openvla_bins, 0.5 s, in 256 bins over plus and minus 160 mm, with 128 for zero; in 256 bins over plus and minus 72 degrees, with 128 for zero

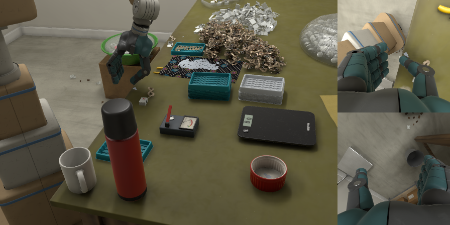R -490 250 661, 7 82 56, 88 -32 36, 156, tips 0 -96 181, 43 93 184, 14 93 184, -14 93 184, -43 93 184. L -157 -138 1322, -31 79 53, 95 32 7, 33, tips 0 30 180, 43 -28 184, 14 -28 184, -14 -28 184, -43 -28 184. Camera 1413, -7 -82 -56

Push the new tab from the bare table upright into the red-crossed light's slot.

128 128 128 128 128 128 255 128 128 128 128 128 128 128 128 128 128 128 128 128 128 128 124 123 133 104 69 113 55 128 128 128 128 128 128 128 128 128 128 128 128 128 128 128
